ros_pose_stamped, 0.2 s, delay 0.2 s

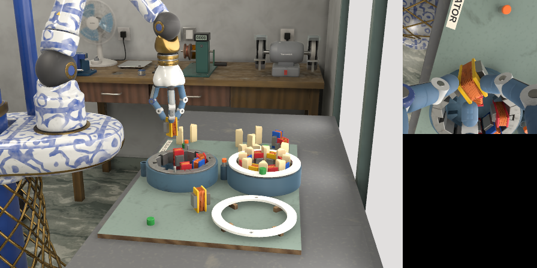R 376 -34 151, 1 0 -100, 93 -37 1, 25, tips 0 -22 146, 17 10 147, -17 10 146. Base. Camera 421 -1359 528, 3 95 -31, 100 -4 -1
pose: {position: {x: 0.3760, y: -0.0344, z: 0.1507}, orientation: {x: 0.827, y: 0.562, z: 0.004, w: 0.002}}
gripper: {position: 0.0252}
thumb: {thumb_x: 0.0000, thumb_y: -0.0215, thumb_z: 0.1462}
index: {index_x: 0.0175, index_y: 0.0101, index_z: 0.1466}
middle: {middle_x: -0.0175, middle_y: 0.0100, middle_z: 0.1460}
base: {forward: 0.0000, left: 0.0000, turn_left: 0.000}

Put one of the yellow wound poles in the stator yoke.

pose: {position: {x: 0.3761, y: -0.1481, z: 0.1527}, orientation: {x: 0.767, y: 0.642, z: -0.001, w: 0.006}}
gripper: {position: 0.0104}
thumb: {thumb_x: 0.0000, thumb_y: -0.0091, thumb_z: 0.1409}
index: {index_x: 0.0006, index_y: 0.0003, index_z: 0.1377}
middle: {middle_x: -0.0016, middle_y: 0.0010, middle_z: 0.1376}
